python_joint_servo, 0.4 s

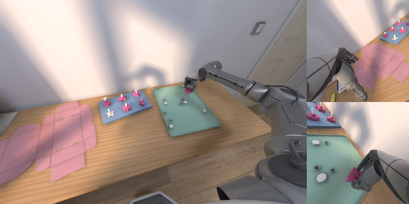R joints 45 66 -45 83 81 -52 -7, 720 -451 65, -2 -1 -100, 88 47 -2, 20, tips 14 23 134, 17 70 136, 7 49 68, -11 46 60. L joints -31 79 62 139 89 -86 33, 380 499 325, 0 0 -100, -100 0 0, 104, tips 9 10 133, 25 -112 135, 7 -113 135, -11 -113 131. Torso joints 653. Base. Head -15 44. Camera 133 -21 595, 69 -18 -70, -26 -97 0
right.servo_j([0.779, 1.144, -0.777, 1.449, 1.414, -0.900, -0.128])
right.gripper.move(0.020)
right.move_thumb(0.014, 0.023, 0.134)
right.move_index(0.017, 0.070, 0.136)
right.move_middle(0.007, 0.049, 0.068)
right.move_ring(-0.011, 0.046, 0.060)
left.servo_j([-0.540, 1.381, 1.079, 2.424, 1.554, -1.494, 0.581])
left.gripper.move(0.104)
left.move_thumb(0.009, 0.010, 0.133)
left.move_index(0.025, -0.112, 0.135)
left.move_middle(0.007, -0.113, 0.135)
left.move_ring(-0.011, -0.113, 0.131)
torso.move(0.653)
base.move(0.000, 0.000, 0.000)
head.move(-0.259, 0.774)

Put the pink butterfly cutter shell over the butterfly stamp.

right.servo_j([0.890, 1.070, -0.713, 1.198, 1.737, -1.165, -0.781])
right.gripper.move(0.005)
right.move_thumb(0.015, 0.035, 0.132)
right.move_index(0.018, 0.057, 0.132)
right.move_middle(0.007, 0.048, 0.068)
right.move_ring(-0.012, 0.046, 0.060)
left.servo_j([-0.540, 1.380, 1.080, 2.424, 1.555, -1.495, 0.581])
